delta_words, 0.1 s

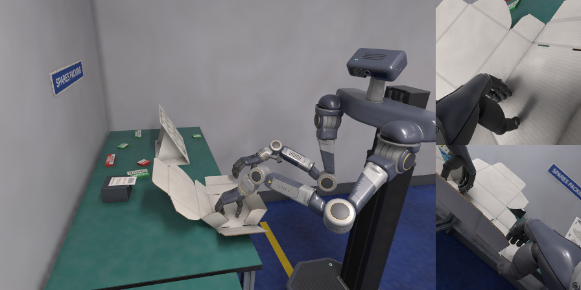R 126 696 1284, -44 88 -19, -81 -48 -35, 47, tips 15 16 124, 21 78 125, 4 78 125, -12 79 122, -27 81 109. L 57 715 1005, -1 100 0, 96 1 -26, 45, tips 15 -16 124, 21 -76 126, 4 -77 126, -13 -77 121, -28 -79 109. Base. Camera 1552, 0 38 93, 100 -1 0

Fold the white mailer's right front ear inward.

R left 1 down 5 near 26 tipaway 0 open 1t500500500i500500500m500500500r500500500l500501500 L right 1 down 12 near 1 tipaway 0 close 15t502493500i500497500m500501500r500500500l500499500 B500500500
